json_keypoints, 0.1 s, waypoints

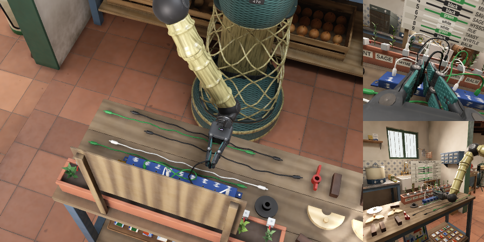R 862 -81 911, 98 -15 -8, -16 -99 -1, 11. Base. Camera 1556 -59 2308, -51 -10 -85, -18 98 0
{"arm": {"points": [743.9, -62.4, 919.9, 864.5, -65.6, 910.8, 859.7, -96.1, 910.3]}, "base": [0.0, 0.0, 0.000]}

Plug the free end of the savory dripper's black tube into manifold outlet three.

{"arm": {"points": [794.9, -71.8, 894.9, 915.0, -79.4, 890.6, 912.1, -99.2, 890.5]}}
